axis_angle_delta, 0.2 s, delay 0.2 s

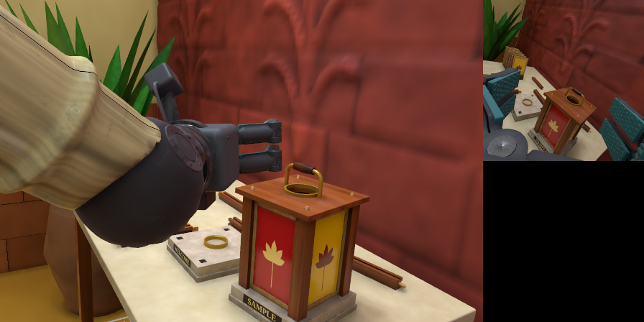R 630 -203 1133, 24 97 -7, 97 -23 10, 112. Base. Camera 629 -700 1233, 5 97 -24, 100 -4 5

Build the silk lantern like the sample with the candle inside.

position: 0.2 0.3 -0.1; rotation: -0.49 0.84 0.23 0.1
base: -0.1 0.0 10.9
